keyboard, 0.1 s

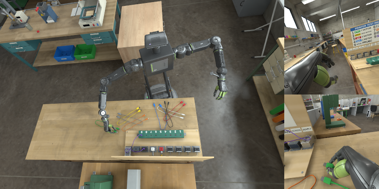R -490 1445 330, 61 75 -25, -39 1 -92, 5, tips 16 32 125, 16 59 126, 6 45 64, -10 42 57, -22 42 51. L 456 1264 555, -33 78 -53, -21 48 85, 34, tips 15 -22 124, 24 -71 125, 6 -71 125, -10 -40 66, -21 -39 59. Base. Camera 1492, -13 89 44, 99 15 0

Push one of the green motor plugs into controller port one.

R> d1 r12 w5 q2 j2 x5
